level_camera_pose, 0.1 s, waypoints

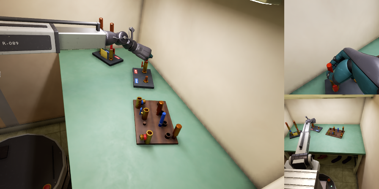R 105 452 941, 34 66 67, 90 -2 -43, 9, tips 14 34 122, 23 57 122, 5 58 123, -8 29 64, -17 31 57. Base. Camera 605, 10 64 76, 99 -15 0
R526613485534566567590498457009t500500500i500500500m500500500r500500500l500500500 B500500500

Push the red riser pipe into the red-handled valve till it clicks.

R526615485534566567590497457000t503531484i498489496m500481489r500500499l501500501
